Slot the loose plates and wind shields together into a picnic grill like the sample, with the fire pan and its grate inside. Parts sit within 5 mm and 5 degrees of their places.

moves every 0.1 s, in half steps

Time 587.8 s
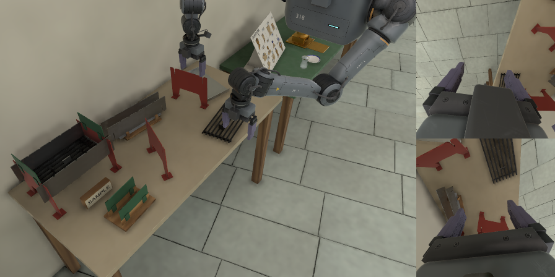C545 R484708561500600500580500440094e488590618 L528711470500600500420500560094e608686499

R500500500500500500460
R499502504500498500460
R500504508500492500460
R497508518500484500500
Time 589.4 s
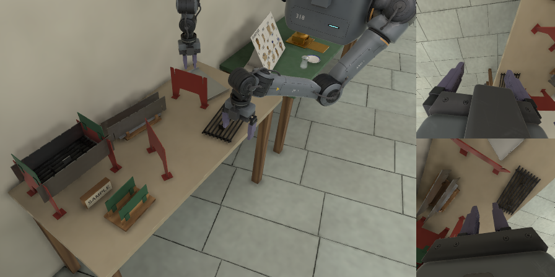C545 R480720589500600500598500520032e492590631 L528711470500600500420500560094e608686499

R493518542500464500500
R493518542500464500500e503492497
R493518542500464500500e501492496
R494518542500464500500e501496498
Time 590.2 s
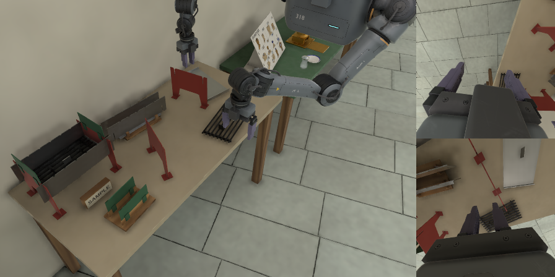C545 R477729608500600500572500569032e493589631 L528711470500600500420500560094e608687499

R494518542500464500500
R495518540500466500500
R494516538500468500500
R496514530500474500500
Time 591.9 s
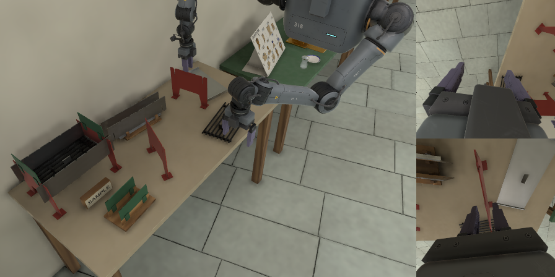C545 R475742619500600500547500588032e492600631 L528720470500600500420500560094e608695499

L498500499
hold
hold
R502510501
R502520501
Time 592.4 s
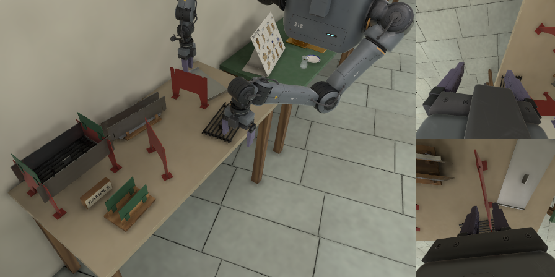C545 R475743619500600500547500588032e491600631 L528720470500600500420500560094e608695499

R501536502
R501546502502502501500
R502538501
R500522500500500500468
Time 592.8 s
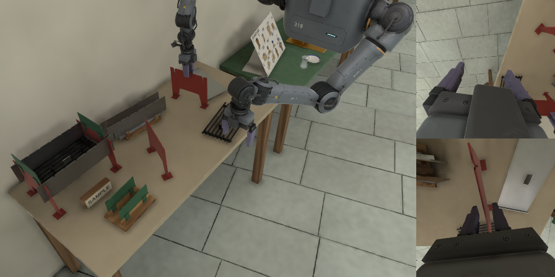C545 R476752619500600501548499588032e489609634 L528720470500600500420500560094e608695499

R498510499 L500500500
R500506500
hold
hold
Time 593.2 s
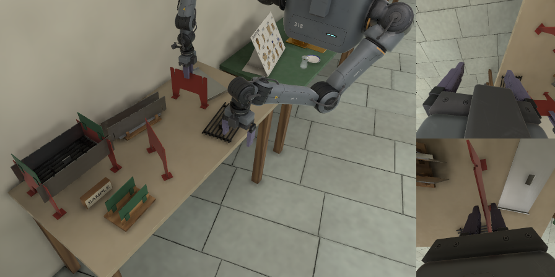C545 R475753619500600500547500588025e489611635 L528720470500600500420500560094e608695499

hold
hold
hold
hold
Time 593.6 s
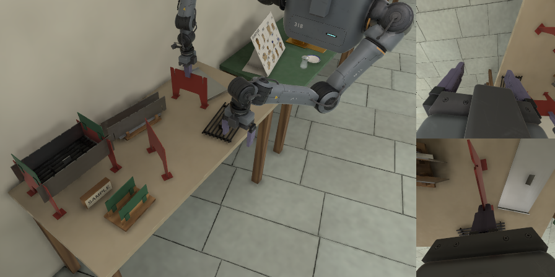C545 R475753619500600500547500588003e489611635 L528720470500600500420500560094e608695499

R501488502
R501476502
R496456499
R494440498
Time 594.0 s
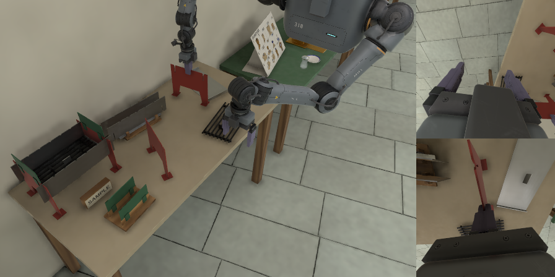C545 R476747619500600500548500588003e490606633 L528720470500600500420500560094e608695499

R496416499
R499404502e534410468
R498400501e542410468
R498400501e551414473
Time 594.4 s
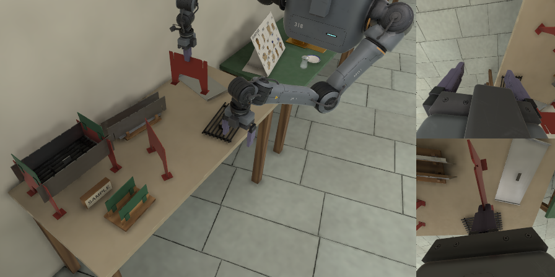C545 R476727619501600500548500588003e497587627 L528720470500600500420500560094e608695499

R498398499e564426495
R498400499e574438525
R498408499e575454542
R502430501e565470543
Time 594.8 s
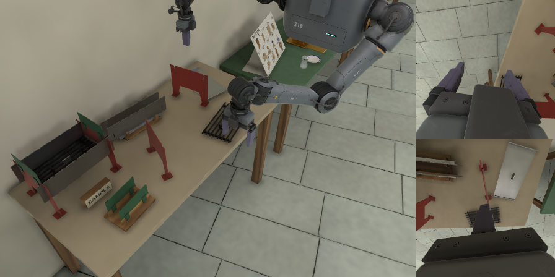C545 R475706619500600500548500588000e513572631 L528720470500600500420500560094e608695499

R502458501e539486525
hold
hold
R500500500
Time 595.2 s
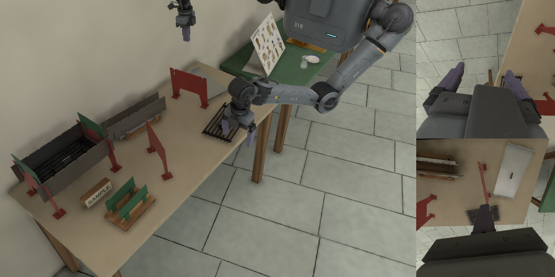C545 R475703619500600500547500588000e518571634 L528720470500600500420500560094e608695499

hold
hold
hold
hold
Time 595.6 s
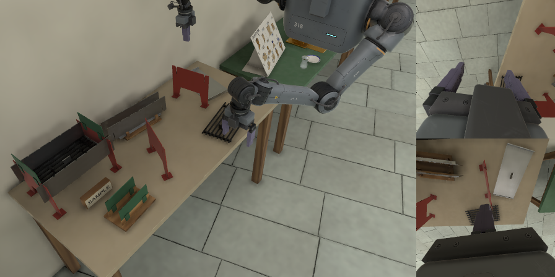C545 R475702619500600500547500588000e518570634 L528720470500600500420500560094e608695499

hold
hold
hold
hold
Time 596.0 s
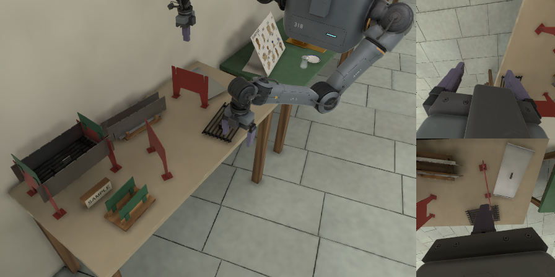C545 R475702619500600500547500588000e518570634 L528720470500600500420500560094e608695499

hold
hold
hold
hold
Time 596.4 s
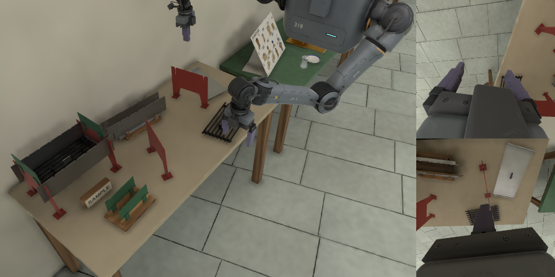C545 R475702619500600500547500588000e518570634 L528720470500600500420500560094e608695499

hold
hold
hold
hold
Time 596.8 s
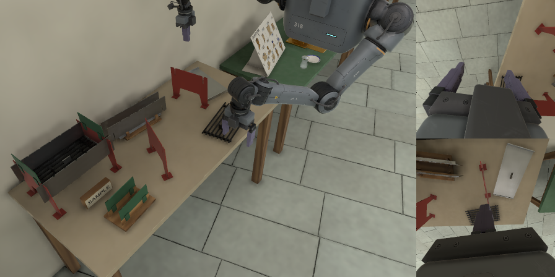C545 R475702619500600500547500588000e518570634 L528720470500600500420500560094e608695499

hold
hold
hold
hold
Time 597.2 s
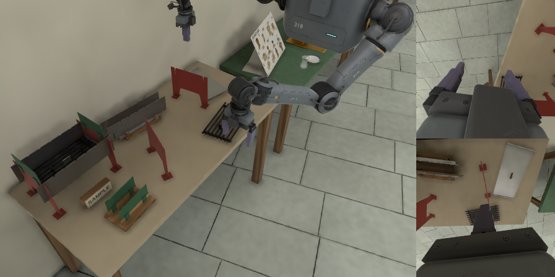C545 R475702619500600500547500588000e518570634 L528720470500600500420500560094e608695499

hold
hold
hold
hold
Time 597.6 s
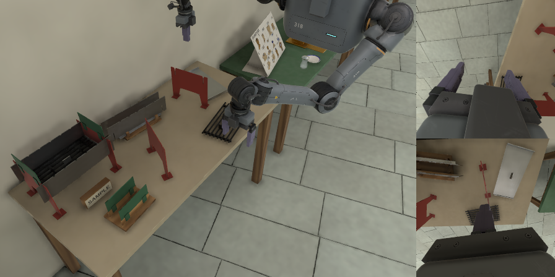C545 R475702619500600500547500588000e518570634 L528720470500600500420500560094e608695499

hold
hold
R500514500500500500531e493516519
R500532500e483534533
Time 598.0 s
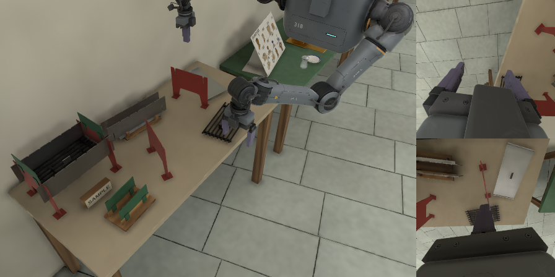C545 R475705619500600500547500588000e517572636 L528720470500600500420500560094e608695499

R500558500e463548527
R500582500e448560516
R502598501e439572512
R502604501
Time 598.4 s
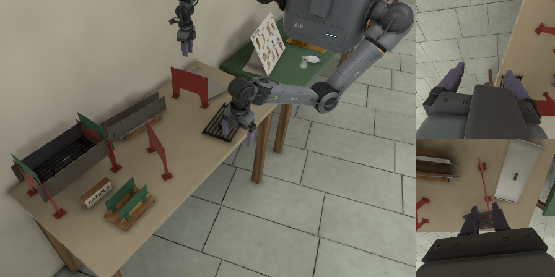C545 R476721619501600500547499588031e507585640 L528720470500600500420500560094e608695499

R500600500
R500592500
R502566501
R500540500
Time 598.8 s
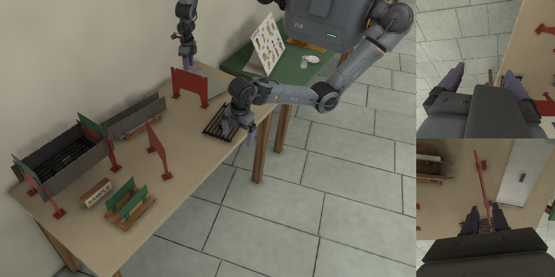C545 R476741619500600500547499588031e497602643 L528720470500600500420500560094e608695499

R498518501
R500504500
hold
hold
R500508500
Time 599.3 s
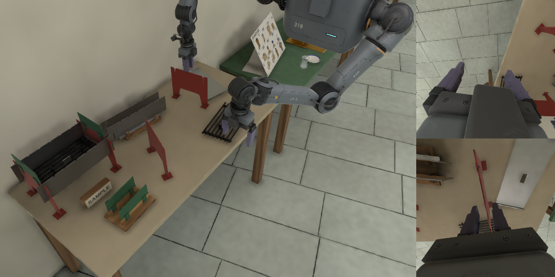C545 R476742619500600500547500588031e496604643 L528720470500600500420500560094e608695499

R500520500
R500536500
R502546501
R502538501
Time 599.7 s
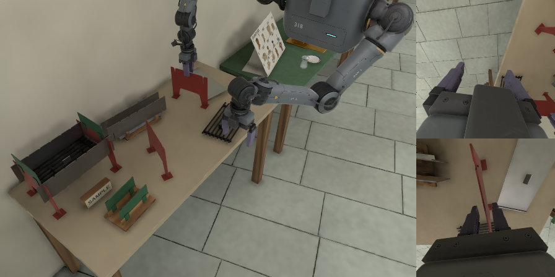C545 R476751619500600500547499588031e494611644 L528720470500600500420500560094e608695499

R500522500499500502469
R498510501
R499506502
hold
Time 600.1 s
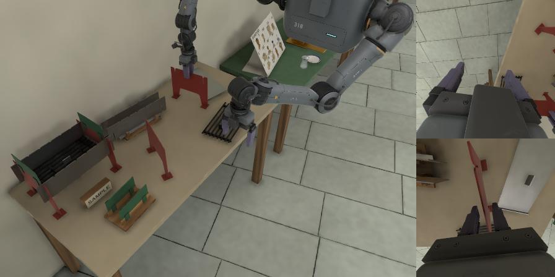C545 R476753619500600500547500588031e494614645 L528720470500600500420500560094e608695499

hold
R501500498
hold
hold
hold
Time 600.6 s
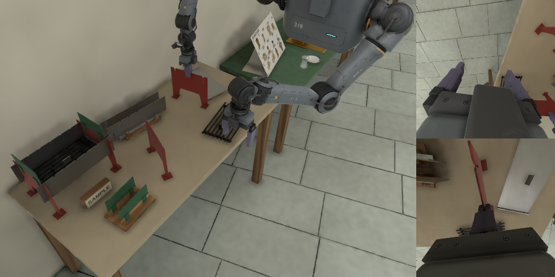C545 R476753619500600500547500588003e494615645 L528720470500600500420500560094e608695499

R502488501
R502476501
R496456501
R494434500
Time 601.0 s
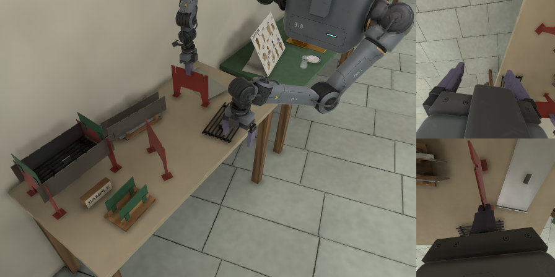C545 R477750619500600500547500588003e495610644 L528720470500600500420500560094e608695499

R496416499
R498406499
R498402501
R498400501500500500500
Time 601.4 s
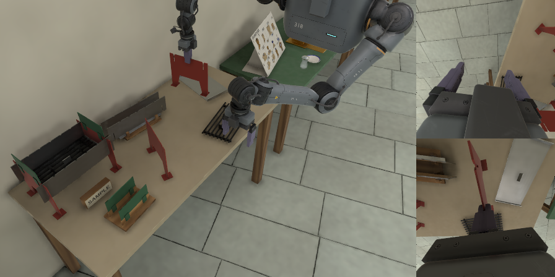C545 R476730619500600500547500588003e502592642 L528720470500600500420500560094e608695499

R499398502
R499400502
R498408501
R496420499e557462512
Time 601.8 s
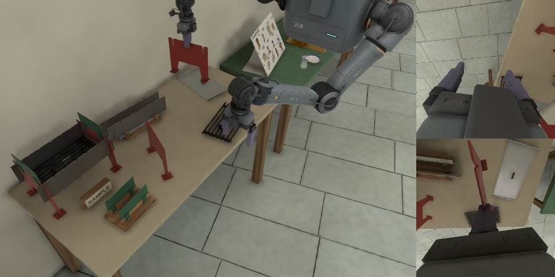C545 R476709619500600500547500588003e515576640 L528720470500600500420500560094e608695499

R498440499e544484523
R498462499e528496518
R499482502e513500506
hold
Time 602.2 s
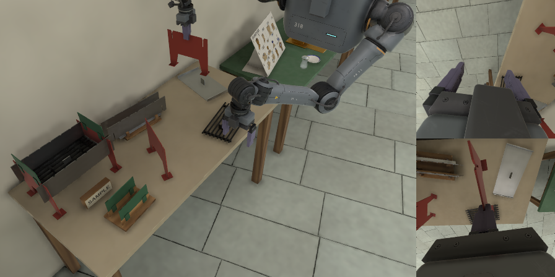C545 R476700619500600500547500588003e522574643 L528720470500600500420500560094e608695499

R498494499
hold
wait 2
R498496501
hold
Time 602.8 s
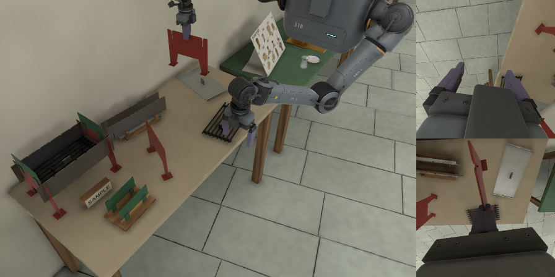C545 R476700619500600500547500588003e522574643 L528720470500600500420500560094e608695499

hold
hold
B499499502
B496497508
B492493518
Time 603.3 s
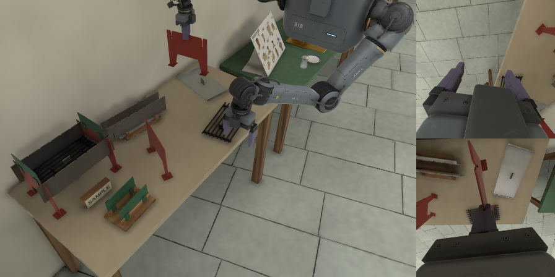C545 R475700618500600500546500589003e521574643 L530720470500600500419500559094e609695500

B488488527
R498494501 B484484536
B480481544
B476478552
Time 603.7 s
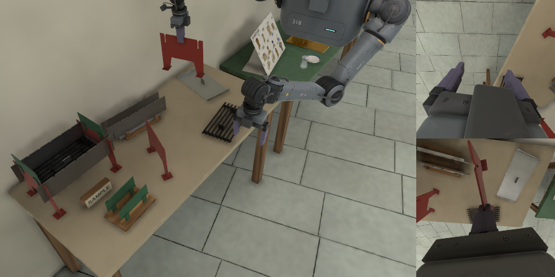C545 R468700611500600500535500594003e512574642 L541720471500600500413500549094e615695509

B474475558
B472472564
B470470569
B468468573
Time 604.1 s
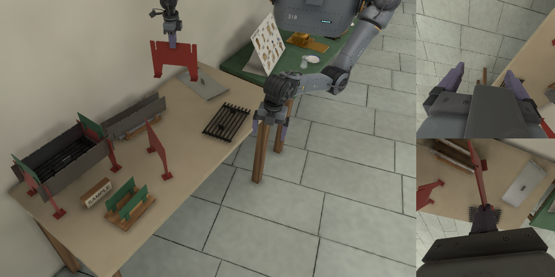C545 R460700598500600500515500599003e497574637 L559720475500600500405500530094e624695527

B466466576
B465465579
B466465580
B466465579
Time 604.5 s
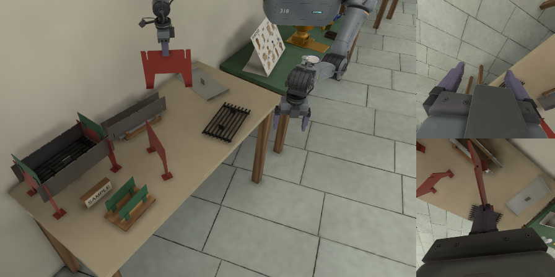C545 R454700580500600500491500600003e480574627 L580720485500600500400500506094e630695551

B466465578
B467466575
B468468572
B470470568
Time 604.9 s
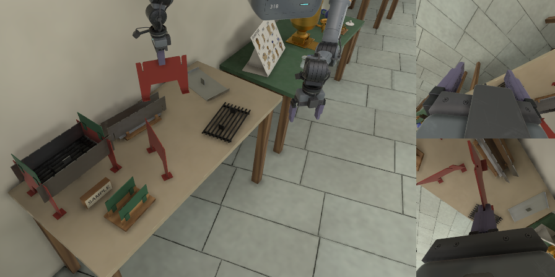C545 R451700565500600500471500596003e466574614 L594720497500600500401500486094e630695574

B473473563
B475476556
B478479549
B481482542
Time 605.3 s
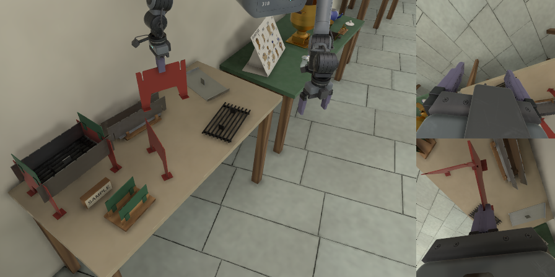C545 R452700550500600500453500588003e458574602 L606720511500600500406500467094e626695592

B485486534
B489490525
B493493515
B497497506
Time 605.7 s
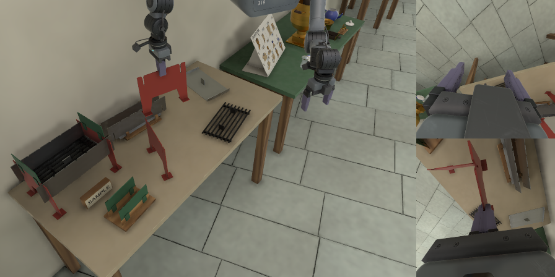C545 R453700545500600500447500585003e455574596 L609720517500600500408500461094e623695600

hold
hold
hold
hold
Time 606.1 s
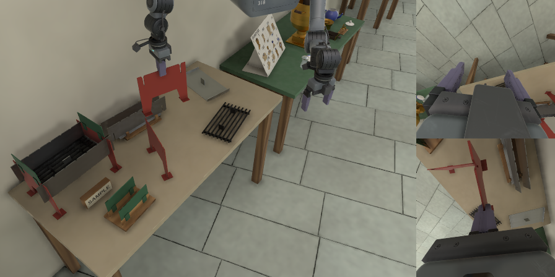C545 R453700545500600500447500585003e455574596 L609720516500600500408500461094e623695600

R498480499e496502515
R501466498500498500500e491504531
R507454496500490500500e494502538
R516456496500480500500e493504533
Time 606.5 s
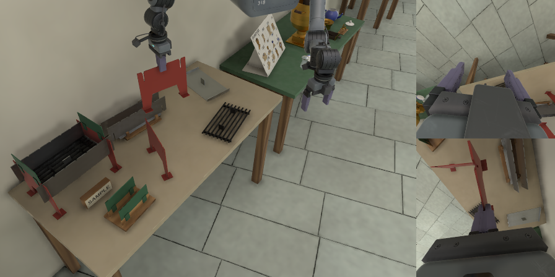C545 R455693544500600501442499582003e454574602 L609720516500600500408500461094e623695600

R522492494498472499500e477524514
R526532491498466499500e468538487
R529550492500464500500
R529550492500464500500
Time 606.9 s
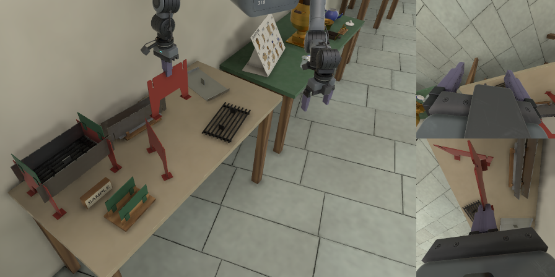C545 R461701543499600499423500563003e448581600 L609720516500600500408500461094e623695600

R527550491501464498500
R527552491501464498500
R527552491500464500500
R529552494500464500500
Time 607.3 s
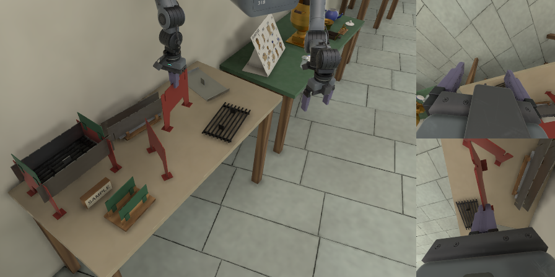C545 R467714541500600499408500539003e445589589 L609720516500600500408500461094e623695600

R529550494500464500500
R527550491500464500500
R527552491501464498500
R527550491501464498500
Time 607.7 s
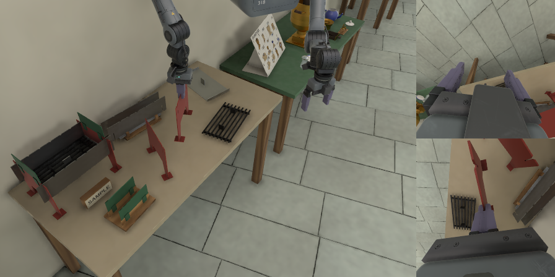C545 R472725539500600499401500515003e442600580 L609720516500600500408500461094e623695600

R529550494502464501500
R527550491500464500500
R529552492500464500500
R527550491500464500500
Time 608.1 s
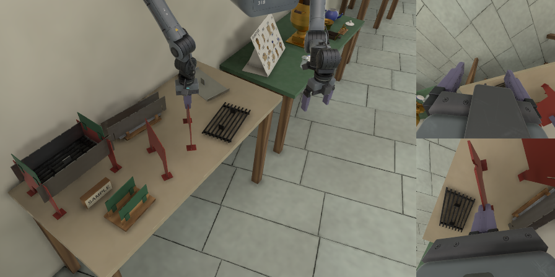C545 R480740538499600500402499482003e440615573 L609720516500600500408500461094e623695600

R527548491501466498500
R523542492500470500500
R516530494500478500500
R512516495498486499500
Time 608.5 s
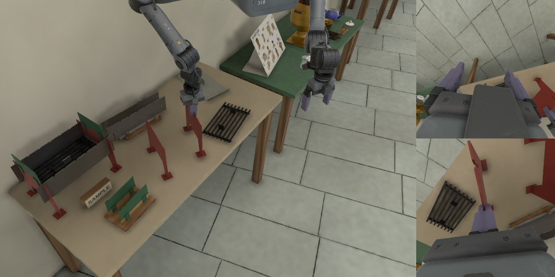C545 R484748536500600500407500463003e439631571 L609720516500600500408500461094e623695600

R505502497
R500496500
hold
hold
R499500498502500499500
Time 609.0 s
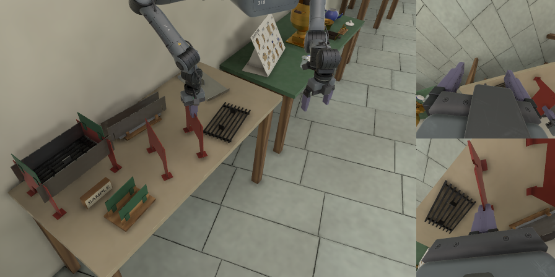C545 R485750536500600499408500461003e439632571 L609720516500600500408500461094e623695600

R499508498
R499510498
R500508500
R498504499
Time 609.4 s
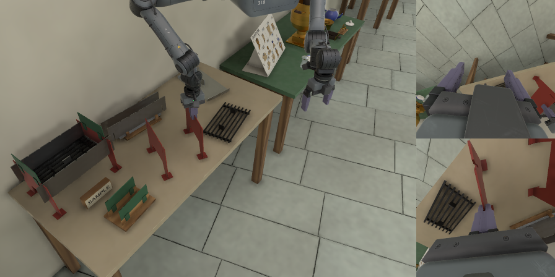C545 R485752536501600500408500461003e439635571 L609720516500600500408500461094e623695600

R498502499
hold
R501498498
hold
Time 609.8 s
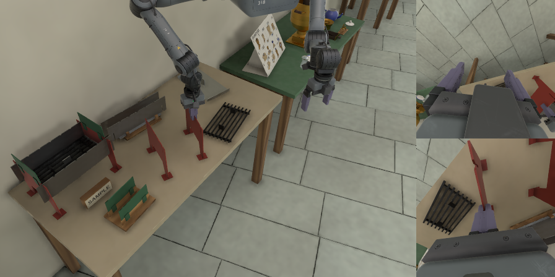C545 R485753536501600500408500461003e439636571 L609720516500600500408500461094e623695600

hold
R500500500500500500529
hold
hold
